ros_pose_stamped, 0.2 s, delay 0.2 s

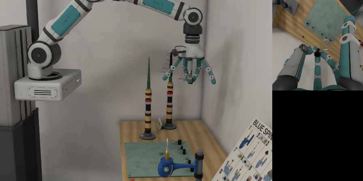R 687 -28 359, 0 0 -100, 13 99 0, 16, tips 0 -15 146, 101 -33 139, 9 13 146, -10 13 146, -94 -30 143. Camera 629 -1504 681, -11 96 -25, 99 11 1
pose: {position: {x: 0.6873, y: -0.0278, z: 0.3593}, orientation: {x: -0.065, y: -0.998, z: -0.002, w: 0.001}}
gripper: {position: 0.0156}
thumb: {thumb_x: 0.0000, thumb_y: -0.0153, thumb_z: 0.1465}
index: {index_x: 0.1013, index_y: -0.0331, index_z: 0.1390}
middle: {middle_x: 0.0091, middle_y: 0.0127, middle_z: 0.1462}
ring: {ring_x: -0.0096, ring_y: 0.0133, ring_z: 0.1464}
little: {little_x: -0.0940, little_y: -0.0304, little_z: 0.1426}

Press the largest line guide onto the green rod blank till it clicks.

pose: {position: {x: 0.6755, y: -0.0123, z: 0.4451}, orientation: {x: -0.065, y: -0.998, z: -0.002, w: 0.003}}
gripper: {position: 0.0007}
thumb: {thumb_x: 0.0000, thumb_y: -0.0104, thumb_z: 0.1442}
index: {index_x: 0.1034, index_y: -0.0334, index_z: 0.1374}
middle: {middle_x: 0.0074, middle_y: 0.0090, middle_z: 0.1447}
ring: {ring_x: -0.0073, ring_y: 0.0098, ring_z: 0.1445}
little: {little_x: -0.0943, little_y: -0.0304, little_z: 0.1425}
